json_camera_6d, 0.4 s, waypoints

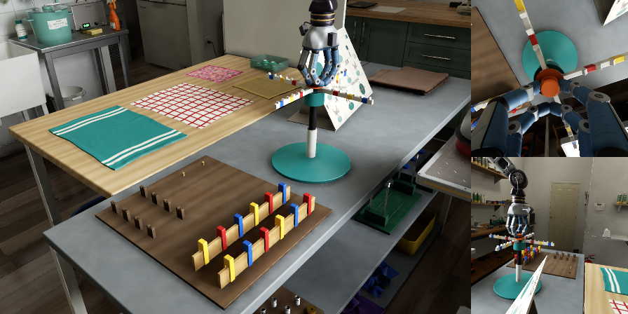R 226 -206 1108, 4 88 48, 89 -26 39, 21, tips 17 -18 146, 18 19 147, -18 5 142, -18 -5 142. Base. Camera 1499, -4 -87 -49
{"arm": {"position": [0.226, -0.206, 1.108], "rotation": [-0.462, -0.408, 0.788, 0.886, -0.255, 0.387], "gripper": 0.021, "thumb": [0.017, -0.018, 0.146], "index": [0.018, 0.019, 0.147], "middle": [-0.018, 0.005, 0.142], "ring": [-0.018, -0.005, 0.142]}, "base": [0.000, 0.000, 0.000]}

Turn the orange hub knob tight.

{"arm": {"position": [0.226, -0.208, 1.107], "rotation": [-0.455, -0.410, 0.790, 0.889, -0.252, 0.382], "gripper": 0.023, "thumb": [0.017, -0.019, 0.146], "index": [0.018, 0.020, 0.146], "middle": [-0.018, 0.006, 0.142], "ring": [-0.018, -0.006, 0.142]}, "base": [0.000, 0.000, 0.000]}
